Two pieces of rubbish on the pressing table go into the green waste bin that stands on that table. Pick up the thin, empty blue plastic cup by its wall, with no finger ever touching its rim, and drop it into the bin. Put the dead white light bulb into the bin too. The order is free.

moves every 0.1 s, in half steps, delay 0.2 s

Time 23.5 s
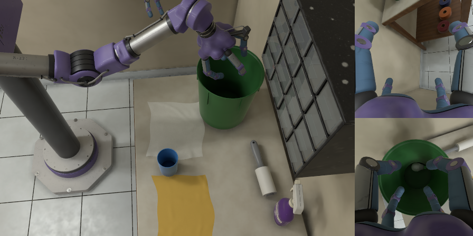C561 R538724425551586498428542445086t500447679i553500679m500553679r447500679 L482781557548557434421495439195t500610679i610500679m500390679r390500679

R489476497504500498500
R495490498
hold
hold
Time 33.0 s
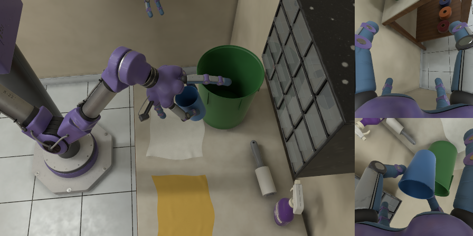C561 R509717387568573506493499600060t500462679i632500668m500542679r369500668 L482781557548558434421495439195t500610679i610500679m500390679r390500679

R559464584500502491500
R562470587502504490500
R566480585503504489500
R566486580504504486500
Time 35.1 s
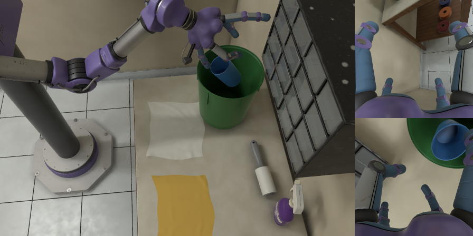C561 R540704426580559503496500600067t500459679i633500667m500545679r369500668 L482781557548557434421495439195t500610679i610500679m500390679r390500679

Ri507500494
Rr494500496
Rr496500497
R496498500t500488500m500512500
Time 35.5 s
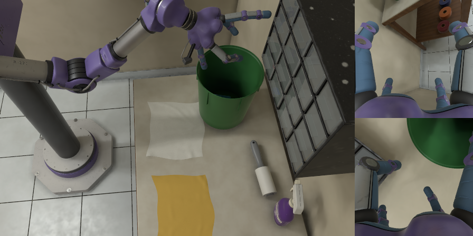C561 R540704426580559503496500600087t500446679i644500659m500553679r357500660 L482781557548557434421495439195t500610679i610500679m500390679r390500679

R486494499499500503500t500481500i501500499m500519500
R470486498499500507500t500484500
R451476497500500513500
R433466497501500518500
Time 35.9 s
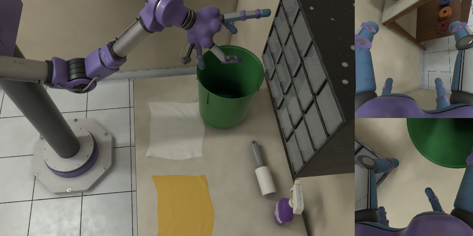C561 R538704426579561503496500600115t500432679i645500658m500566679r354500658 L482781557548557434421495439195t500610679i610500679m500390679r390500679

R421460497500500521500
R420460495498500522500
R425462495498500522500
R436466498499500519500
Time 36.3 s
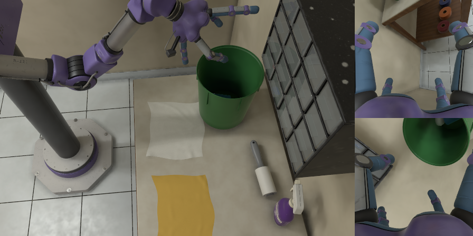C561 R522697425572570503496500600124t500428679i646500657m500572679r354500658 L482781557548557434421495439195t500610679i610500679m500390679r390500679

R449474498499500514500
R465482498498500510500
R480490497499500507500
R490494498
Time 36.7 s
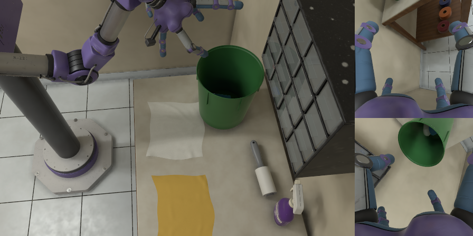C561 R509691424564577503496500600124t500428679i646500657m500572679r354500658 L482781557548557434421495439195t500610679i610500679m500390679r390500679

hold
hold
hold
hold
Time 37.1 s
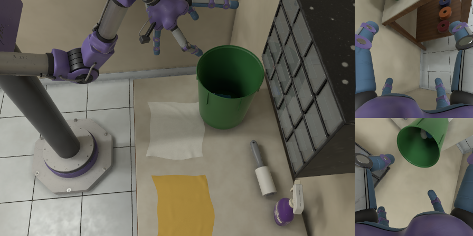C561 R507690424562578502496500600124t500428679i646500657m500572679r354500658 L482781557548557434421495439195t500610679i610500679m500390679r390500679

hold
hold
hold
hold
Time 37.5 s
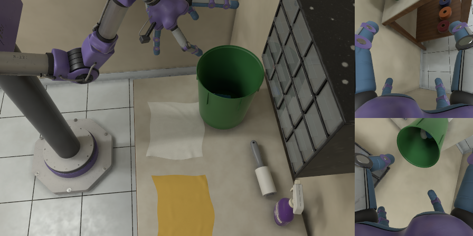C561 R507690424562578502496500600124t500428679i646500657m500572679r354500658 L482781557548557434421495439195t500610679i610500679m500390679r390500679

hold
hold
hold
hold
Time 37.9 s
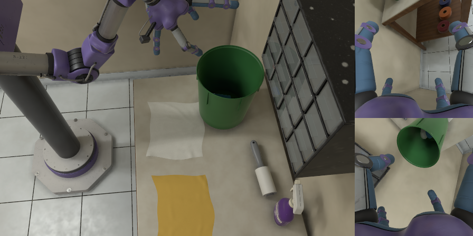C561 R507690424562578502496500600124t500428679i646500657m500572679r354500658 L482781557548557434421495439195t500610679i610500679m500390679r390500679

done
